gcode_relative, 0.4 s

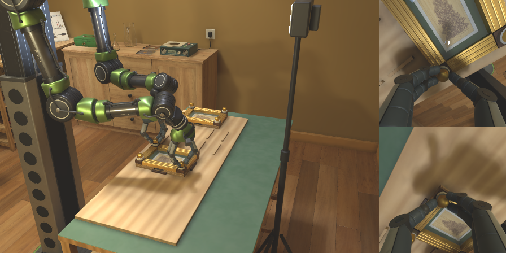R 547 -121 890, -5 -4 -100, -81 -58 6, 16, tips 0 -18 145, 12 14 146, -12 15 147. L 390 26 889, 4 4 -100, -73 -68 -6, 16, tips 0 19 144, 12 -13 145, -12 -15 146. Camera 888 -1212 1572, -25 87 -43, 96 27 -1

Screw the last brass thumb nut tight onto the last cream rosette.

T1 G91 G1 X-0.5 Y-0.4 Z-0.1 A0.2 B-0.1 C50.1 S16.8
T1 M100 (middle) 0.0 1.3 0.3
T2 G91 G1 X0.1 Y1.5 Z-0.2 A-0.1 B0.0 C49.2 S14.6
